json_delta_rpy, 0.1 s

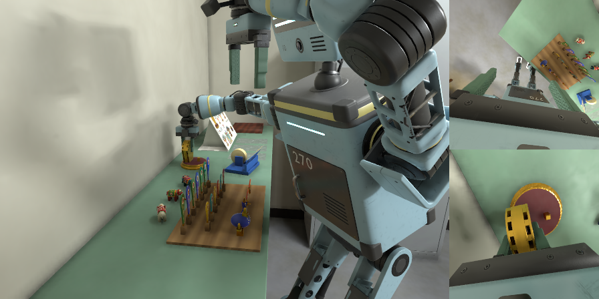R 282 -794 86, 1 0 -100, -85 53 -1, 33. L 366 92 486, 0 0 -100, 0 -100 0, 110. Base. Camera 635 667 525, -34 -90 -28, -93 36 -1

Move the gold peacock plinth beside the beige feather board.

{"right": {"position": {"x": 0.3, "y": -0.2, "z": 4.9}, "grip": 0.00}}
